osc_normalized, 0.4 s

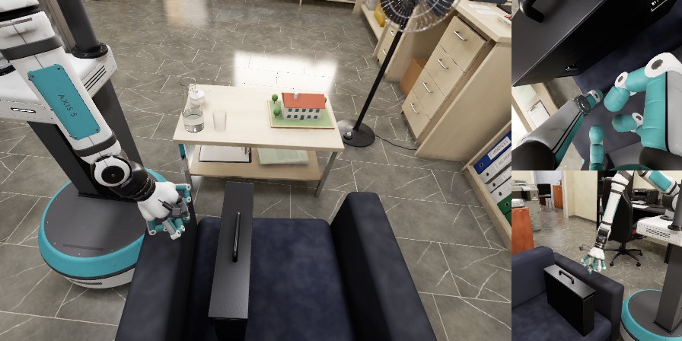R 256 495 676, -8 47 -88, 4 -88 -48, 20, tips 0 0 147, 26 -8 108, 16 22 108, -16 22 108, -25 -8 108. Camera 609 681 1312, -66 -1 -75, -9 99 7

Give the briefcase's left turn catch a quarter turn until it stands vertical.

done
